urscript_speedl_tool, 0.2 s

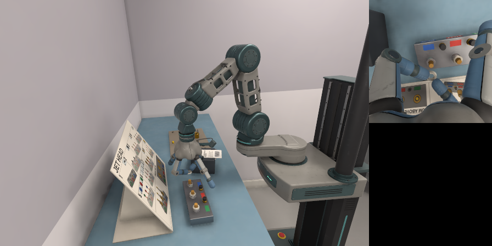R -11 486 693, 0 100 0, -72 0 -69, 13, tips 0 -16 128, 119 0 143, 0 17 128, -115 0 145. Base. Camera 568, -2 35 94, 100 6 0

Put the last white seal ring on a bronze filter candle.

speedl(in_tool([0.003, 0.000, 0.020, 0.00, 0.00, 0.00]), a=5)
rq_move(240)
set_thumb([0.000, 0.000, 0.000])
set_index([0.000, 0.000, 0.000])
set_middle([0.000, 0.000, 0.000])
set_ring([0.000, 0.000, 0.000])
set_base([0.000, 0.000, 0.00])
